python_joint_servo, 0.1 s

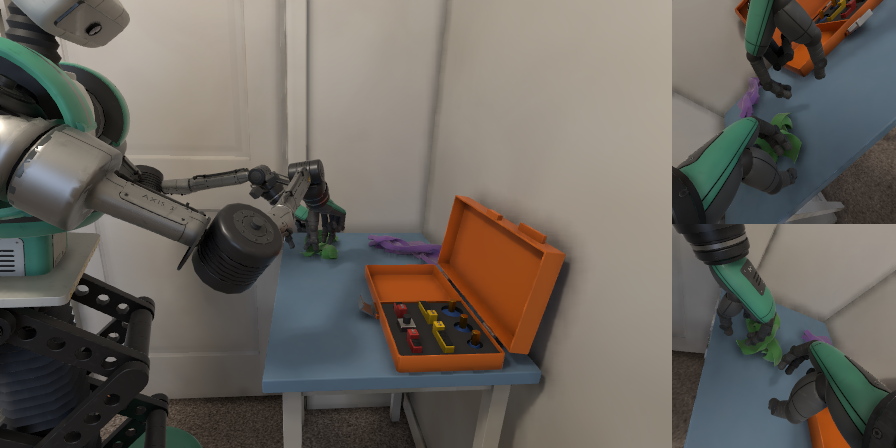R joints 64 10 -64 81 41 -66 19, 554 103 836, 0 -1 -100, 74 67 -1, 45, tips 15 17 124, 24 77 125, 7 77 125, -10 41 66, -22 39 60. L joints 25 44 -22 106 49 -62 -1, 531 220 790, 3 -2 -100, -88 48 -4, 26, tips 15 -26 125, 24 -67 126, 6 -68 125, -10 -40 66, -21 -39 60. Torso joints 223. Base. Camera 242 -723 1175, 37 87 -31, 92 -38 3
right.servo_j([1.122, 0.174, -1.109, 1.422, 0.721, -1.159, 0.329])
right.gripper.move(0.045)
right.move_thumb(0.015, 0.017, 0.124)
right.move_index(0.024, 0.077, 0.125)
right.move_middle(0.007, 0.077, 0.125)
right.move_ring(-0.010, 0.041, 0.066)
right.move_little(-0.022, 0.039, 0.060)
left.servo_j([0.433, 0.773, -0.389, 1.842, 0.854, -1.074, -0.025])
left.gripper.move(0.026)
left.move_thumb(0.015, -0.026, 0.125)
left.move_index(0.024, -0.067, 0.126)
left.move_middle(0.006, -0.068, 0.125)
left.move_ring(-0.010, -0.040, 0.066)
left.move_little(-0.021, -0.039, 0.060)
torso.move(0.223)
base.move(0.000, 0.000, 0.000)

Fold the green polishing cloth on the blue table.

right.move_ring(-0.010, 0.041, 0.065)
right.move_little(-0.021, 0.039, 0.060)
left.servo_j([0.451, 0.787, -0.397, 1.799, 0.971, -1.056, -0.174])
left.move_index(0.024, -0.068, 0.126)
